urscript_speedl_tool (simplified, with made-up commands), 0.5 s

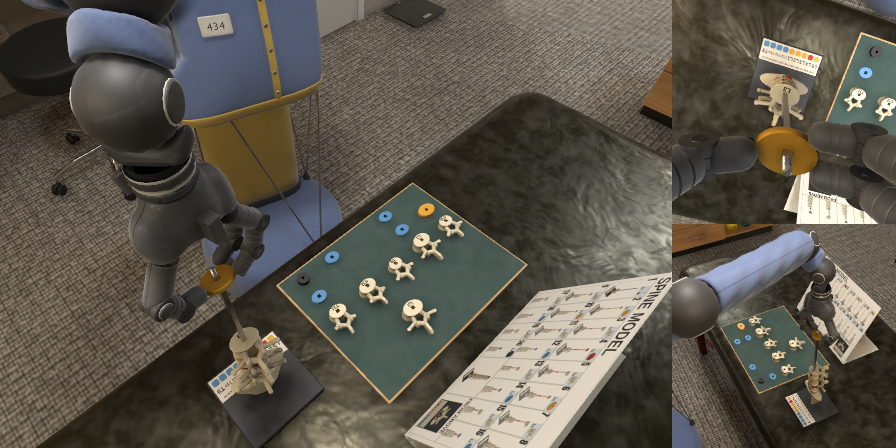R -156 479 283, 2 100 -1, 56 0 83, 34, tips 0 -30 159, 15 25 160, -15 29 160. Base. Camera 1551, -2 79 61, 100 3 0

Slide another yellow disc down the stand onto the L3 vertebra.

speedl(in_tool([0.000, -0.001, 0.078, -0.17, -0.64, 0.00]), a=5)
rq_move(223)
set_thumb([0.000, 0.000, 0.000])
set_index([0.000, 0.000, 0.000])
set_middle([0.000, 0.000, 0.000])
set_base([0.000, 0.000, 0.000])
